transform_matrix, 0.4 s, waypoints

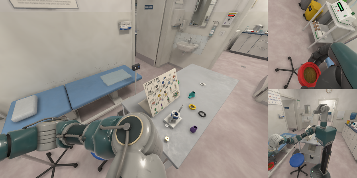R 620 48 1175, 0 -1 -100, 100 9 0, 49, tips 15 14 125, 24 78 126, 6 78 125, -10 43 56, -22 42 51. Base. Head -83 41. Camera 65 -85 1528, 9 -75 -66, -99 -12 0
matrix: -0.089 0.996 -0.003 0.620 0.996 0.089 -0.006 0.048 -0.005 -0.003 -1.000 1.175; gripper: 0.049; thumb: 0.015 0.014 0.125; index: 0.024 0.078 0.126; middle: 0.006 0.078 0.125; ring: -0.010 0.043 0.056; little: -0.022 0.042 0.051
base: 0.000 0.000 0.000
head: -1.451 0.721

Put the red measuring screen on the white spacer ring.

matrix: -0.380 0.925 -0.005 0.588 0.925 0.380 0.010 0.100 0.011 -0.001 -1.000 1.145; gripper: 0.035; thumb: 0.016 0.025 0.123; index: 0.023 0.071 0.125; middle: 0.006 0.072 0.124; little: -0.021 0.041 0.051
head: -1.449 0.721
